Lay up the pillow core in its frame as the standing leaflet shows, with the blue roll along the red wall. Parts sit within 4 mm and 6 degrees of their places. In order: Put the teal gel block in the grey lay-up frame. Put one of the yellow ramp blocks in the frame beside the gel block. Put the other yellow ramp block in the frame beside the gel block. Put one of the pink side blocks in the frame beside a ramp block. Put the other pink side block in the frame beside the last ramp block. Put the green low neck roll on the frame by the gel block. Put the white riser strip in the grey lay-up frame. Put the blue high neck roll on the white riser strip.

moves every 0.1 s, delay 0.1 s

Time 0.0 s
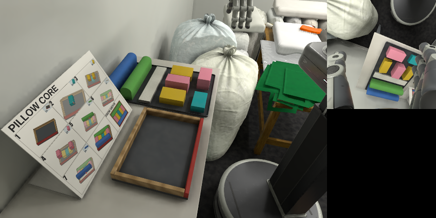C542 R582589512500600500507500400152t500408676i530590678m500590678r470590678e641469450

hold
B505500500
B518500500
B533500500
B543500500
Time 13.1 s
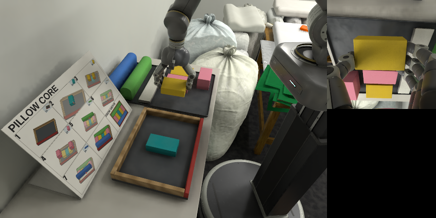C542 R513639451499600500403499526098t500435676i530556678m500557678r470548678e562487437

R492488448
R491495440
R491500438
R491503439t500513500i500490499m500490499r500496499
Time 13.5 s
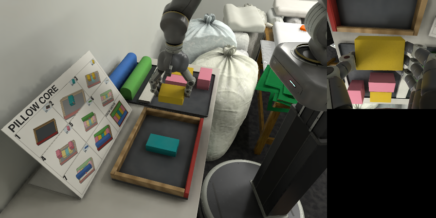C542 R510635427500600500403500526093t500437676i530552678m500553678r470546678e564483424

R491507442
R492511448
R495516463
R497517480
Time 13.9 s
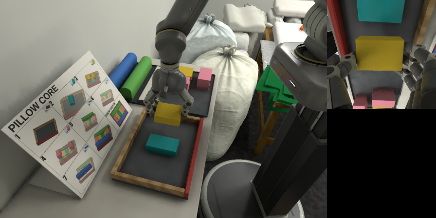C542 R506639402500600500403500526088t500440676i530550678m500551678r470543677e560486410

R499513493t500512500i500490499m500490499r500497500
R500506499
hold
hold
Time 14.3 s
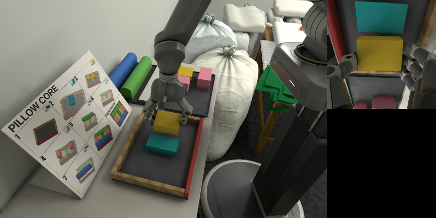C542 R506643399500600500403500526085t500442676i530548678m500549678r470541677e556490406

hold
hold
R500500500t500511500i500491500m500490500r500498500
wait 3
R500505500500502500500
R500511500500504500500
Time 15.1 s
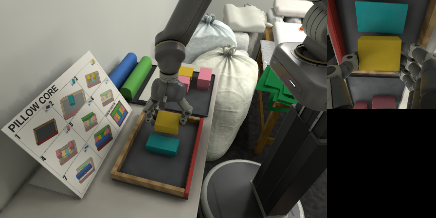C542 R506643399500600500403500526079t500444676i530545678m500546678r470539677e556490406

R500514500
R500515500t500511499i500492499m500491499r500498500
R500514499
R500512498
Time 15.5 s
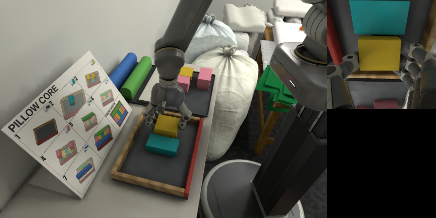C542 R506649399500600500404500529078t500445676i530545678m500546678r470538677e553493405

R500509498
R500506498
R499503499
R500503500
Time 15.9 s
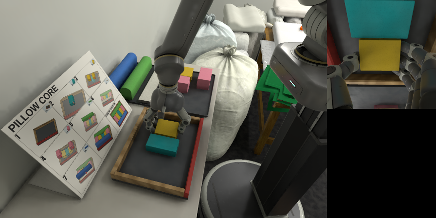C542 R506653398500600500404500529076t500446676i530544678m500545678r470537677e550496405

hold
hold
Rt500508500
hold
Rt500506500i500495500m500494500
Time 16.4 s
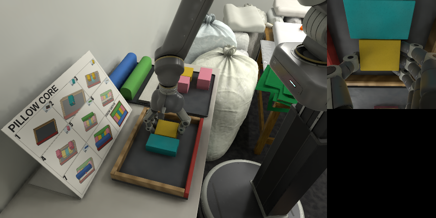C542 R506654398500600500404500529075t500446676i530544678m500545678r470537677e550497404

R500499500t500502500i500498500m500498500
Rt500499500i500501500m500501500r500501500
Rt500498500i500502500m500502500r500503500
Rt500497500i500503500m500503500r500504500
Rt500496500i500504500m500504500r500505500
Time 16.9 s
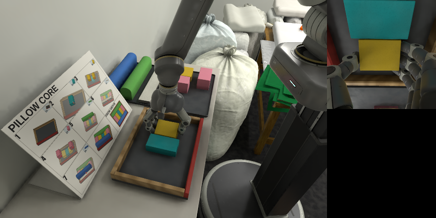C542 R506654398500600500404500529080t500444676i530546678m500547678r470538677e550497404

Rt500488500i500516500m500515500r500520501
Rt500480500i500522500m500521500r500528501
R500498500t500477500i500523500m500526500r500533500
R500488500t500472499i500527500m500524500r500526500e507492504
